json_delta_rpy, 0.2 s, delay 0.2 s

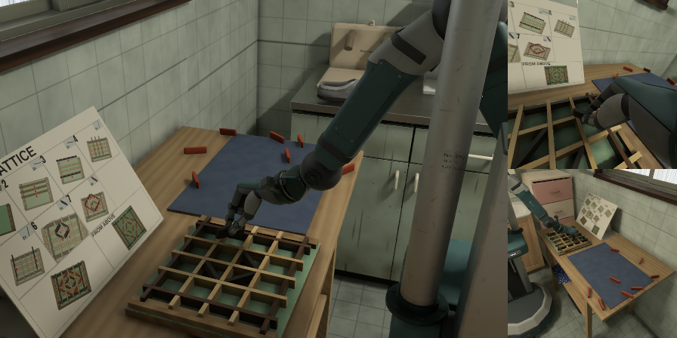R 118 545 77, -35 40 -85, 68 73 6, 0, tips 16 37 125, 16 55 126, 6 42 63. Base. Camera -704 189 662, 83 31 -45, 36 -93 1

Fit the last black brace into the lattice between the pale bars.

{"base": {"forward": -22.4, "left": 0.2, "turn_left": -0.6}}
